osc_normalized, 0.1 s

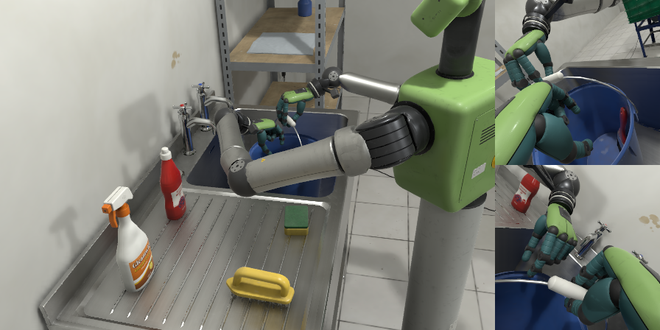R 632 30 999, 16 41 -90, 39 81 43, 3, tips 16 28 124, 21 46 124, 4 46 124, -13 50 121, -28 53 109. L 580 113 955, -12 -32 -94, -7 95 -31, 27, tips 14 -17 125, 16 -76 125, 6 -43 74, -10 -40 66, -21 -39 59. Camera -525 956 1763, 71 -46 -53, -59 -81 -7

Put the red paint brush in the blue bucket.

[0.000, 0.000, 0.000, 0.000, 0.000, 0.000, 1.00, 0.000, 0.000, 0.000, 0.000, 0.000, 0.000, 0.000, 0.000, 0.000, 0.000, 0.000, 0.000, 0.000, 0.000, 0.000, -0.054, 0.046, 0.109, -0.048, -0.018, -0.005, 0.43, 0.000, 0.000, 0.000, 0.000, 0.000, 0.000, 0.000, 0.000, 0.000, 0.000, 0.000, 0.000, 0.000, 0.000, 0.000]
